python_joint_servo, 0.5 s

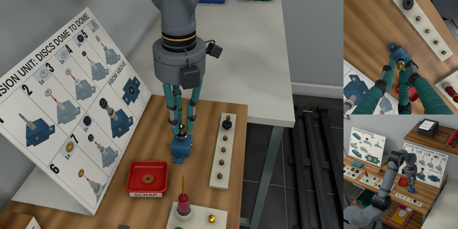R joints 21 -21 41 95 -13 52 -103, 610 -48 80, 0 0 -100, -100 0 0, 23. Torso joints 796. Camera 494 448 529, 21 -74 -63, -97 -23 -4
arm.servo_j([0.358, -0.375, 0.712, 1.655, -0.235, 0.900, -1.792])
arm.gripper.move(0.023)
torso.move(0.796)

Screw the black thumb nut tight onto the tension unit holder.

arm.servo_j([0.370, -0.376, 0.651, 1.676, -0.248, 0.947, -1.818])
arm.gripper.move(0.035)
